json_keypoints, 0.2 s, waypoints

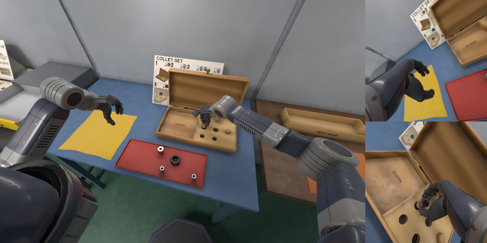R 610 25 83, 0 0 -100, 90 43 0, 26, tips 15 26 124, 24 66 125, 6 66 125, -10 43 56, -22 41 51. L 430 390 214, 0 0 -100, -99 -15 0, 47, tips 15 -16 124, 24 -78 126, 7 -78 125, -10 -40 66, -21 -39 59. Base. Head 14 49. Camera 110 21 645, 64 16 -75, 24 -97 0
{"right": {"points": [610.3, 24.5, 202.9, 589.6, 14.7, 82.9, 630.7, 34.4, 82.8], "thumb": [15.5, 25.8, 124.0], "index": [23.9, 66.3, 124.8], "middle": [6.4, 66.4, 124.8], "ring": [-10.1, 43.2, 55.8], "little": [-21.9, 41.4, 50.6]}, "left": {"points": [430.1, 389.7, 334.0, 396.6, 384.7, 214.1, 462.9, 394.9, 213.9], "thumb": [15.2, -16.0, 124.2], "index": [24.2, -77.7, 125.6], "middle": [6.7, -78.4, 125.3], "ring": [-9.9, -40.1, 65.8], "little": [-21.0, -39.3, 59.4]}, "base": [0.0, 0.0, 0.000], "head": [0.247, 0.851]}

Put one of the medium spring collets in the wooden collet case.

{"right": {"points": [609.7, 24.0, 197.1, 595.8, 17.5, 77.1, 623.4, 30.7, 77.1], "thumb": [17.3, 45.9, 118.3], "index": [21.8, 56.3, 122.2], "middle": [6.1, 56.6, 121.2], "ring": [-10.2, 43.5, 55.6], "little": [-21.1, 40.6, 51.3]}, "left": {"points": [430.1, 389.7, 334.0, 396.5, 384.6, 214.2, 463.0, 394.9, 213.9], "thumb": [15.5, -15.4, 124.2], "middle": [6.7, -78.8, 125.3], "ring": [-10.0, -40.0, 65.4], "little": [-21.4, -39.3, 58.7]}, "base": [-0.1, 0.0, 0.000]}
